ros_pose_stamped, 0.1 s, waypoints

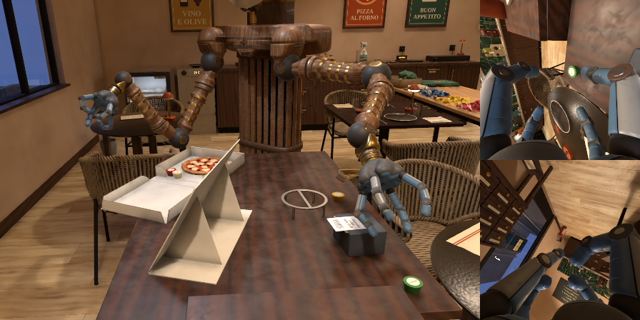R 788 -317 235, 82 17 -55, -9 98 17, 15, tips 0 0 179, 34 0 132, 0 34 132, -35 0 132. L 674 979 144, 51 63 -59, 29 -77 -57, 116, tips 0 68 179, 68 0 179, 0 -67 179, -68 0 179. Base. Camera 1593 1237 624, -72 -61 -33, -65 76 -2
right_pose: {position: {x: 0.7876, y: -0.3174, z: 0.2347}, orientation: {x: 0.000, y: 0.881, z: 0.097, w: 0.463}}
right_gripper: {position: 0.0147}
right_thumb: {thumb_x: 0.0000, thumb_y: -0.0003, thumb_z: 0.1788}
right_index: {index_x: 0.0342, index_y: 0.0000, index_z: 0.1319}
right_middle: {middle_x: 0.0002, middle_y: 0.0340, middle_z: 0.1320}
right_ring: {ring_x: -0.0346, ring_y: -0.0005, ring_z: 0.1321}
left_pose: {position: {x: 0.6742, y: 0.9795, z: 0.1440}, orientation: {x: -0.889, y: -0.045, z: -0.306, w: 0.337}}
left_gripper: {position: 0.1157}
left_thumb: {thumb_x: 0.0000, thumb_y: 0.0678, thumb_z: 0.1787}
left_index: {index_x: 0.0676, index_y: -0.0001, index_z: 0.1789}
left_middle: {middle_x: 0.0000, middle_y: -0.0675, middle_z: 0.1791}
left_ring: {ring_x: -0.0676, ring_y: -0.0002, ring_z: 0.1790}
base: {forward: 0.0000, left: 0.0000, turn_left: 0.000}

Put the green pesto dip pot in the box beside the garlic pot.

right_pose: {position: {x: 0.7878, y: -0.3180, z: 0.2348}, orientation: {x: 0.002, y: 0.884, z: 0.099, w: 0.458}}
right_gripper: {position: 0.0149}
right_thumb: {thumb_x: 0.0000, thumb_y: -0.0012, thumb_z: 0.1790}
right_index: {index_x: 0.0343, index_y: 0.0000, index_z: 0.1318}
right_middle: {middle_x: 0.0002, middle_y: 0.0340, middle_z: 0.1321}
right_ring: {ring_x: -0.0343, ring_y: 0.0002, ring_z: 0.1327}
left_pose: {position: {x: 0.7103, y: 1.0204, z: 0.0900}, orientation: {x: -0.889, y: -0.029, z: -0.311, w: 0.335}}
left_gripper: {position: 0.1153}
left_thumb: {thumb_x: 0.0000, thumb_y: 0.0680, thumb_z: 0.1787}
left_index: {index_x: 0.0672, index_y: -0.0002, index_z: 0.1792}
left_middle: {middle_x: 0.0000, middle_y: -0.0678, middle_z: 0.1791}
left_ring: {ring_x: -0.0683, ring_y: 0.0003, ring_z: 0.1790}
base: {forward: 0.0002, left: 0.0000, turn_left: 0.001}
